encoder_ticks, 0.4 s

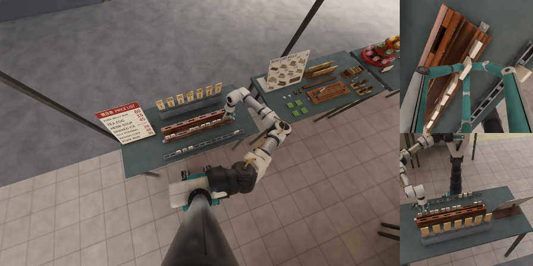R joints 60 59 -69 83 -105 83 14, 536 -357 98, 0 0 -100, -99 -14 0, 14, tips 0 -12 200, 12 7 200, -12 7 200. Torso joints 480. Base. Camera 32 -22 1159, 35 -7 -93, -20 -98 0
2727,2719,1263,2991,856,2987,2206,14,0,-12,200,12,7,200,-12,7,200,480,0,0,2048

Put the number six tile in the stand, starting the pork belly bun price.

2711,2711,1258,2976,850,2965,2199,0,0,-6,198,10,3,199,-9,3,198,480,0,0,2048
